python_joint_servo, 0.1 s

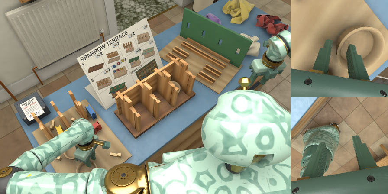R joints 107 65 -96 112 -121 115 10, 415 -322 265, 1 0 -100, -1 -100 0, 44. L joints 67 82 -97 121 103 -91 -51, 258 400 43, -24 5 -97, -85 48 23, 26. Torso joints 425. Base. Camera -79 210 1005, 55 -8 -83, -14 -99 0
right.servo_j([1.872, 1.136, -1.676, 1.959, -2.104, 2.001, 0.167])
right.gripper.move(0.044)
left.servo_j([1.177, 1.433, -1.696, 2.107, 1.796, -1.581, -0.890])
left.gripper.move(0.026)
torso.move(0.425)
base.move(0.000, 0.000, 0.000)

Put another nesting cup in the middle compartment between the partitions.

left.servo_j([1.177, 1.436, -1.696, 2.109, 1.798, -1.582, -0.891])
left.gripper.move(0.000)
